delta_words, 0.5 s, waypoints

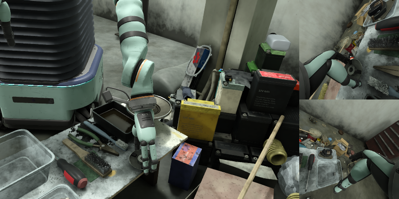R -257 167 426, 0 100 0, 5 0 -100, 81, tips 13 -10 103, 18 89 104, 3 90 105. L 14 423 446, 0 100 0, -35 0 94, 66, tips 13 -3 105, 18 -82 106, 3 -80 105. Camera 637, 4 50 86, 100 -8 0

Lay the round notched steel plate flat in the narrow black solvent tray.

L left 3 up 29 away 5 tipaway 0 close 15t500494500i500501500m500505500
